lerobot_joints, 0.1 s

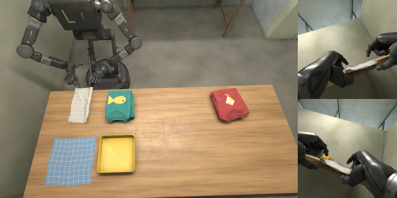R joints 59 33 -121 99 -69 -83 143, 467 -59 8, 81 43 -39, 43 0 90, 28, tips 15 17 124, 15 77 125, 6 44 74, -10 41 66, -22 39 60. L joints 24 35 -72 98 -91 -51 136, 467 44 7, 80 -45 -39, -44 0 -90, 28, tips 15 -17 124, 15 -77 126, 6 -43 75, -10 -40 66, -22 -39 60. Torso joints 271. Base. Camera 1102 468 1074, -42 1 -91, 5 100 -1
{"right_j1.pos": 59.3, "right_j2.pos": 33.2, "right_j3.pos": -120.7, "right_j4.pos": 98.9, "right_j5.pos": -68.9, "right_j6.pos": -82.6, "right_j7.pos": 142.5, "right_grip.pos": 30, "right_thumb_x.pos": 14.6, "right_thumb_y.pos": 16.9, "right_thumb_z.pos": 124.3, "right_index_x.pos": 14.9, "right_index_y.pos": 76.9, "right_index_z.pos": 125.3, "right_middle_x.pos": 6.5, "right_middle_y.pos": 43.8, "right_middle_z.pos": 73.9, "right_ring_x.pos": -10.0, "right_ring_y.pos": 40.6, "right_ring_z.pos": 65.7, "right_little_x.pos": -21.6, "right_little_y.pos": 39.4, "right_little_z.pos": 59.6, "left_j1.pos": 24.4, "left_j2.pos": 34.8, "left_j3.pos": -72.3, "left_j4.pos": 98.2, "left_j5.pos": -91.5, "left_j6.pos": -50.6, "left_j7.pos": 135.9, "left_grip.pos": 29, "left_thumb_x.pos": 14.6, "left_thumb_y.pos": -17.2, "left_thumb_z.pos": 124.2, "left_index_x.pos": 15.3, "left_index_y.pos": -76.7, "left_index_z.pos": 125.6, "left_middle_x.pos": 6.2, "left_middle_y.pos": -43.4, "left_middle_z.pos": 74.8, "left_ring_x.pos": -10.1, "left_ring_y.pos": -40.1, "left_ring_z.pos": 65.7, "left_little_x.pos": -21.7, "left_little_y.pos": -39.4, "left_little_z.pos": 59.5, "t1.pos": 271.1, "forward.pos": 0.0, "left.pos": 0.0, "turn_left.pos": 0.0}

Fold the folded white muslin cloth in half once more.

{"right_j1.pos": 59.4, "right_j2.pos": 32.2, "right_j3.pos": -119.7, "right_j4.pos": 95.3, "right_j5.pos": -68.9, "right_j6.pos": -81.1, "right_j7.pos": 144.6, "right_grip.pos": 30, "right_thumb_x.pos": 14.8, "right_thumb_y.pos": 17.0, "right_thumb_z.pos": 124.3, "right_index_x.pos": 14.8, "right_index_y.pos": 76.8, "right_index_z.pos": 125.3, "right_middle_x.pos": 6.5, "right_middle_y.pos": 43.7, "right_middle_z.pos": 73.9, "right_ring_x.pos": -10.1, "right_ring_y.pos": 40.6, "right_ring_z.pos": 65.7, "right_little_x.pos": -21.4, "right_little_y.pos": 39.4, "right_little_z.pos": 59.7, "left_j1.pos": 26.3, "left_j2.pos": 33.4, "left_j3.pos": -72.3, "left_j4.pos": 94.4, "left_j5.pos": -93.1, "left_j6.pos": -50.3, "left_j7.pos": 138.9, "left_grip.pos": 29, "left_thumb_x.pos": 14.8, "left_thumb_y.pos": -17.2, "left_thumb_z.pos": 124.2, "left_index_x.pos": 15.3, "left_index_y.pos": -76.8, "left_index_z.pos": 125.6, "left_middle_x.pos": 6.1, "left_middle_y.pos": -43.3, "left_middle_z.pos": 74.8, "left_ring_x.pos": -10.1, "left_ring_y.pos": -40.1, "left_ring_z.pos": 65.8, "left_little_x.pos": -21.5, "left_little_y.pos": -39.5, "left_little_z.pos": 59.6, "t1.pos": 271.2, "forward.pos": 0.2, "left.pos": 0.1, "turn_left.pos": 0.0}
